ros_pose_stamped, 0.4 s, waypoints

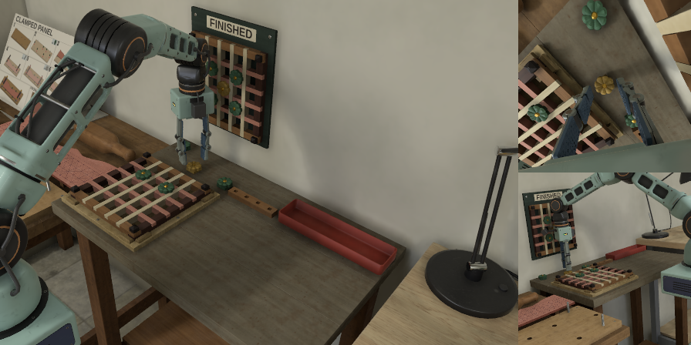R 631 163 52, 0 -1 -100, 92 -39 0, 48. Base. Camera -151 -636 725, 67 50 -55, 62 -78 5
pose: {position: {x: 0.6312, y: 0.1629, z: 0.0522}, orientation: {x: 0.834, y: 0.551, z: -0.003, w: 0.003}}
gripper: {position: 0.0477}
base: {forward: 0.0000, left: 0.0000, turn_left: 0.000}

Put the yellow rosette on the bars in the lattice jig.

pose: {position: {x: 0.6309, y: 0.1625, z: 0.0306}, orientation: {x: 0.834, y: 0.551, z: -0.001, w: 0.003}}
base: {forward: 0.0002, left: 0.0002, turn_left: 0.000}
